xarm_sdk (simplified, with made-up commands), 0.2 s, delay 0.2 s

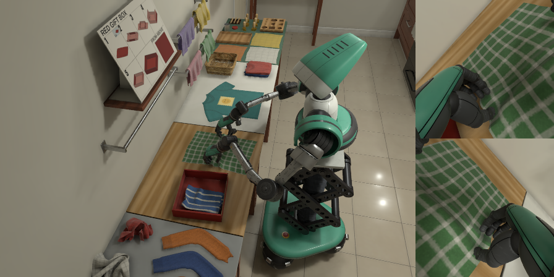R 521 -108 24, -1 -1 -100, 99 17 -2, 29, tips 15 25 125, 21 69 125, 4 69 126, -13 70 122, -28 72 110. L 532 106 29, -2 1 -100, -98 18 2, 24, tips 15 -28 124, 21 -67 125, 4 -67 126, -13 -67 122, -27 -69 110. Base. Camera 195 1247 1303, 22 -70 -68, -97 -25 -6
right.set_servo_cartesian([520.8, -108.3, 24.0, -179.1, 0.4, 99.9])
right.set_gripper_position(260)
right.move_thumb(14.8, 24.7, 124.5)
right.move_index(21.1, 68.9, 125.1)
right.move_middle(4.4, 69.3, 125.5)
right.move_ring(-12.5, 69.7, 121.6)
right.move_little(-27.5, 72.3, 109.5)
left.set_servo_cartesian([532.0, 105.8, 29.0, 179.1, 0.2, -100.4])
left.set_gripper_position(216)
left.move_thumb(14.7, -27.5, 124.4)
left.move_index(20.9, -66.6, 125.3)
left.move_middle(4.0, -67.3, 125.6)
left.move_ring(-12.7, -67.3, 122.0)
left.move_little(-27.3, -69.2, 109.6)
base.move(0.0, 0.0, 0.0)

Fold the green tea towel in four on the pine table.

right.set_servo_cartesian([520.6, -107.9, 17.5, -179.1, 0.4, 99.9])
right.set_gripper_position(258)
right.move_thumb(14.9, 24.7, 124.7)
right.move_index(21.1, 69.1, 125.2)
right.move_ring(-12.6, 69.6, 121.7)
right.move_little(-27.5, 72.1, 109.5)
left.set_servo_cartesian([532.1, 105.7, 19.6, 179.1, 0.2, -100.4])
left.set_gripper_position(215)
left.move_thumb(14.8, -27.2, 124.4)
left.move_index(20.9, -66.4, 125.3)
left.move_middle(4.1, -67.2, 125.6)
left.move_ring(-12.7, -67.2, 122.0)
left.move_little(-27.4, -69.0, 109.6)
base.move(0.0, -0.2, 0.0)
